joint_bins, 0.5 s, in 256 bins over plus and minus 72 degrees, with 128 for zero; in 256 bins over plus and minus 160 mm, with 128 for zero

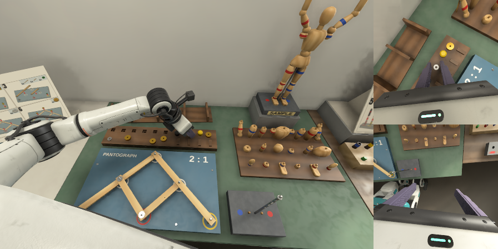R joints 101 85 -70 132 -67 112 -128, 280 -342 300, 0 0 -100, 0 -100 0, 128. L joints 48 37 -62 99 -130 69 17, 535 122 38, 35 -26 -90, -59 -81 0, 28. Torso joints 340. Base. Head 16 50. Camera 144 21 565, 62 18 -76, 28 -96 0

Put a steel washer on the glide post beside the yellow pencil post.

128 128 128 128 128 128 128 255 128 128 128 128 128 128 128 1 128 128 128 128 128 128
